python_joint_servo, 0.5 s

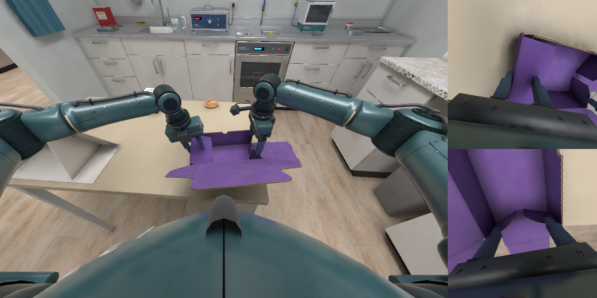R joints 78 29 -82 87 79 -91 -38, 501 -117 890, 2 0 -100, 99 11 2, 87. L joints 81 37 -89 97 87 -73 66, 477 102 881, 5 -23 -97, 10 -97 23, 39. Torso joints 369. Base. Head 0 49. Camera 102 0 1295, 67 0 -75, 0 -100 0
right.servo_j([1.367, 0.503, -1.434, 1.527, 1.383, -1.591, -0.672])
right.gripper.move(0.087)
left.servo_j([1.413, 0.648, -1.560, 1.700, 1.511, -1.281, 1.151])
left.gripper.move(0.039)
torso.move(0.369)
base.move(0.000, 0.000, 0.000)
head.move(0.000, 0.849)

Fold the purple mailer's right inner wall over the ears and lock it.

right.servo_j([1.369, 0.506, -1.430, 1.525, 1.389, -1.594, -0.677])
right.gripper.move(0.088)
left.servo_j([1.426, 0.611, -1.557, 1.678, 1.502, -1.342, 1.170])
left.gripper.move(0.049)
torso.move(0.367)
head.move(0.002, 0.848)
